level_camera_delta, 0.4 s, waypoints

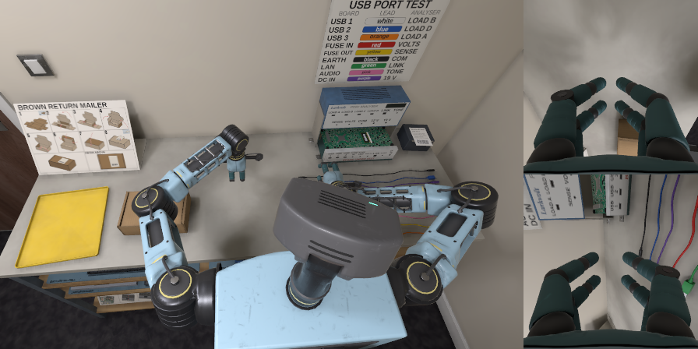R 257 824 629, -7 50 86, 4 87 -50, 30, tips 18 -23 131, 19 23 131, -19 23 131, -19 -23 131. L -67 849 633, -1 99 12, 5 12 -99, 12, tips 19 14 131, 19 -14 131, -19 -14 131, -19 14 131. Base. Camera 1849, 2 80 60, 100 -3 0

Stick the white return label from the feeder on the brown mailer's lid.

R500500501500500500499t500500500i500499500m500500500r500501500 L500501501501500501500i500500500m500500500r500500500 B503388499
